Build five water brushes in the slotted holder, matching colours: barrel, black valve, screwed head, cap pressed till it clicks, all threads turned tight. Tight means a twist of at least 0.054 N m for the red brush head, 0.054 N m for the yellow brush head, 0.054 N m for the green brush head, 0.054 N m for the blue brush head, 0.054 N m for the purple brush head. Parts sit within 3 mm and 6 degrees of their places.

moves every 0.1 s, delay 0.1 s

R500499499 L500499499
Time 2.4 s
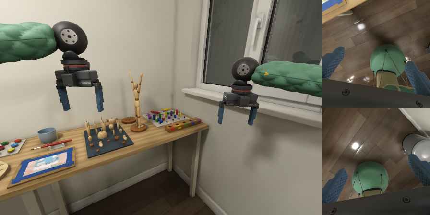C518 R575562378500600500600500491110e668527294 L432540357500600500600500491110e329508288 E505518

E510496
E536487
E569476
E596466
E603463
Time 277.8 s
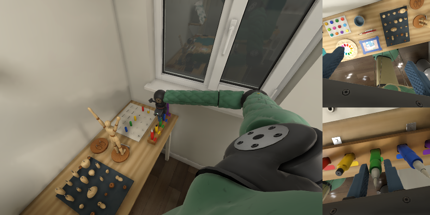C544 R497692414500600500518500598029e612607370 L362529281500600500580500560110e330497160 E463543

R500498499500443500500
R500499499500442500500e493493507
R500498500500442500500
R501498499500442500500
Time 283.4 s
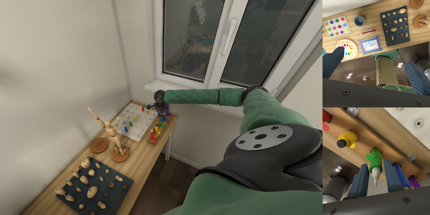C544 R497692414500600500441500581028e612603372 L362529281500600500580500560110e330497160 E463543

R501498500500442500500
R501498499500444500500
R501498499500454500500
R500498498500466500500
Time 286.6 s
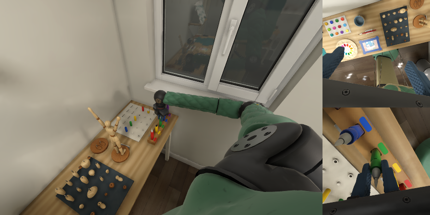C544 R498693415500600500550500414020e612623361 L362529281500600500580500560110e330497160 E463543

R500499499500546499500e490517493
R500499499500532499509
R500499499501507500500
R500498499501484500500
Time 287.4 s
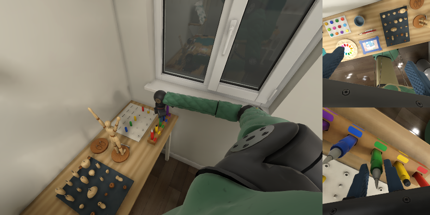C544 R497693414500600500549500413029e612622362 L362529281500600500580500560110e330497160 E463543

R501499499499443500500
R500499499500442500500
R500498499500443500500
R500498499500442500500
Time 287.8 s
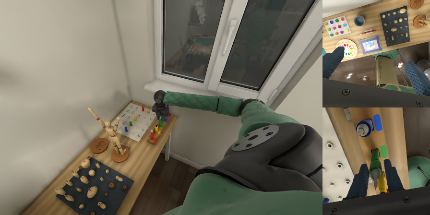C544 R497693415500600500597500476029e612616365 L362529281500600500580500560110e330497160 E463543

R501498499500442500500e495489510
R501498499500443500500
R500498499499443500500
R500499499499442500500
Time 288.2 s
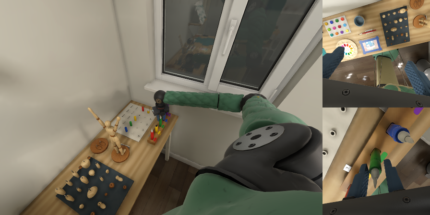C544 R498693414500600500584500554029e612611368 L362529281500600500580500560110e330497160 E463543

R500499499500442500500
R500498499500442500500
R500497499500443500500
R501498499500443500500e495492507
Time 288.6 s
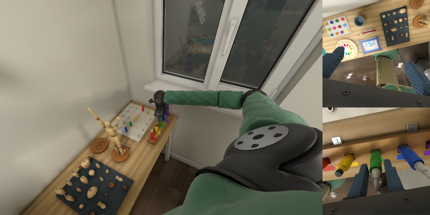C544 R497693414500600500518500598029e612607370 L362529281500600500580500560110e330497160 E463543

R500498499500442500500
R500498499500442500500
R500499499500442500500
R501499499500443500500
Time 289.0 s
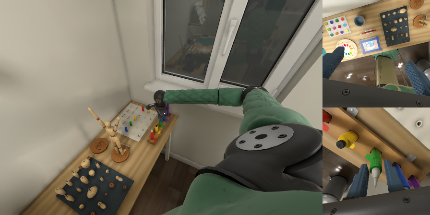C544 R498693414500600500440500580029e612603372 L362529281500600500580500560110e330497160 E463543

R500498499500443500500
R500498499500445500500
R500498499500454500500
R501499498500468500489e495496505
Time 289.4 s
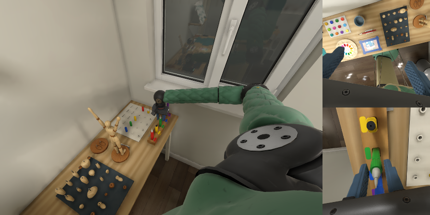C544 R497693415500600500401500514029e612601373 L362529281500600500580500560110e330497160 E463543

R500498499500492500500
R500498499500517500500
R500499499500538500500
R501499499500551500500
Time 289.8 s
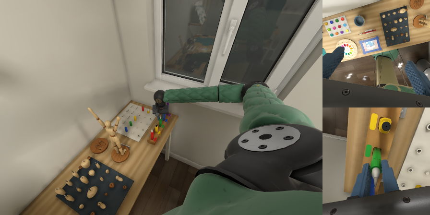C544 R497693414500600500401500513020e612600374 L362529281500600500580500560110e330497160 E463543

R501500499500557500500
R500500499500557500497
R500500499501558500500
R500500499501558500500
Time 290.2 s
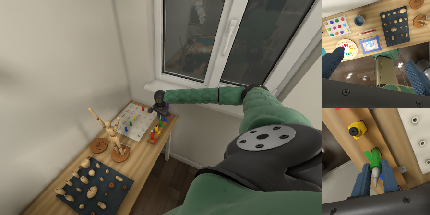C544 R497693415500600500439500579020e612604372 L362529281500600500580500560110e330497160 E463543

R500500499500559500500e495510498
R500500499500558500500
R500500499500557500500
R500500499500558500500
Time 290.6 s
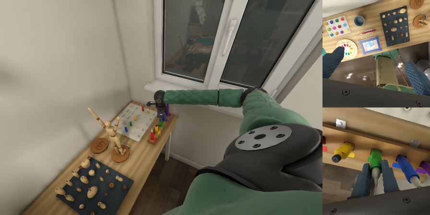C544 R497693415500600500516500599020e612608370 L362529281500600500580500560110e330497160 E463543

R501499499500559500500
R501499499501558500500
R501499499501559500507
R500499499501557500500e494514496
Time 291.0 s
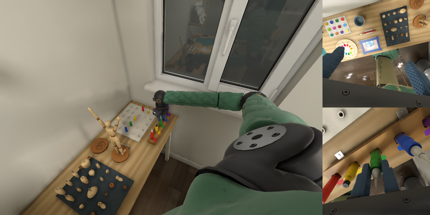C544 R498693414500600500583500556021e613612367 L362529281500600500580500560110e330497160 E463543

R500499499500558499500
R500499499500559499500
R501499499500558500500
R501499499501558500500e495515494
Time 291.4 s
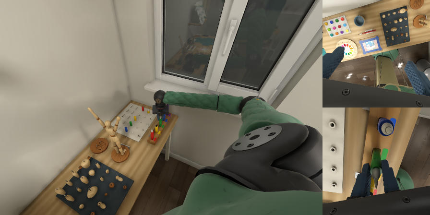C544 R497693415500600500598500478020e612617365 L362529281500600500580500560110e330497160 E463543

R501499499501559499500
R500498499500558499500
R501498499500558500500
R501499499500555500500
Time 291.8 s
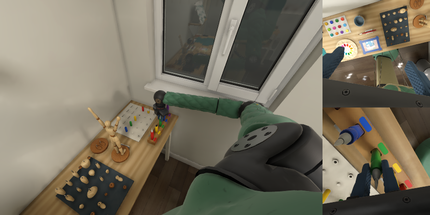C544 R497693415500600500550500413020e612623361 L362529281500600500580500560110e330497160 E463543

R500499498500546500500e492516493
R500499499500535500500
R500499499500519500500
R500499499500507500500
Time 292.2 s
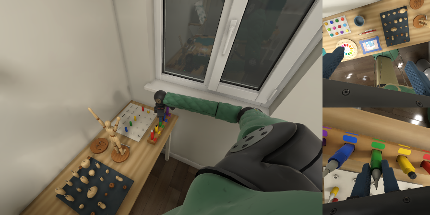C544 R497693415500600500493500400020e611628358 L362529281500600500580500560110e330497160 E463543

hold
hold
R501499499500500500513
hold
hold
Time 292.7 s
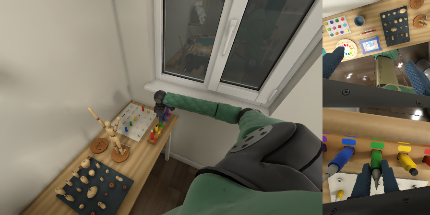C544 R498693415500600500491500400023e611628358 L361529281500600500580500560110e330497160 E463543

hold
R500497499
R500492499
R499485499
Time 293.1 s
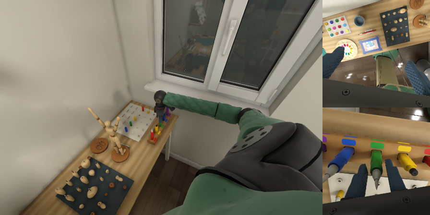C544 R497693414500600500491500400033e611628358 L362529281500600500580500560110e330497160 E463543

R496475500501498500500
R489471500501494499500
R470481501502485499500
R452498503503475499500
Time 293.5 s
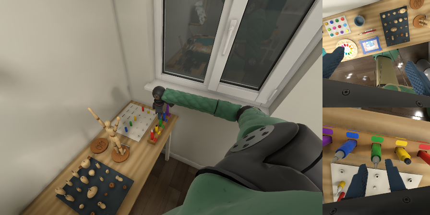C544 R492684415500600501501501400033e606627362 L361529281500600500580500560110e329497161 E463543

R444510512505466498500
R445515523506458497500e442507524
R456517535506454495500e447498525
R466517545506450494500e452492524
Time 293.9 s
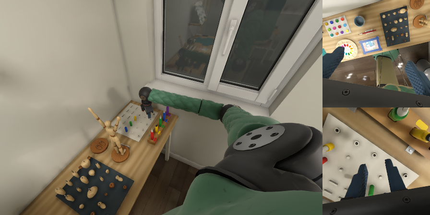C544 R471690424502600509554506416033e587629370 L362529281500600500580500560110e330497160 E463543

R482516553506451494500e461489520
R496515557505454493500e470486518
R510512554505463494500
R517509546504472495500
